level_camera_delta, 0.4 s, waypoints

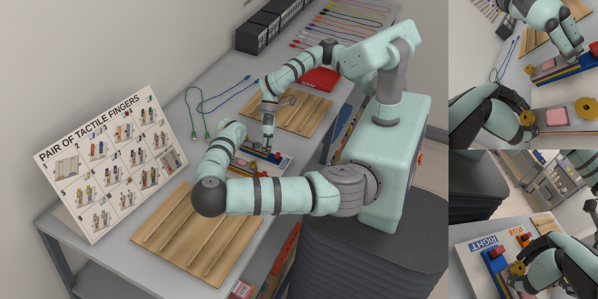R 158 929 1033, 0 100 1, -19 1 -98, 26, tips 12 20 104, 18 59 106, 3 59 105. L 34 930 982, 0 100 -2, 8 -2 -100, 26, tips 13 -21 104, 18 -59 105, 3 -59 106. Base. Camera 1847, 1 68 74, 100 -1 0

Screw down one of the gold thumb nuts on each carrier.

R500500499499418500500t500500500i500500500m500500500 L500498503502419501501t500501500i500500500m500500500 B500500500
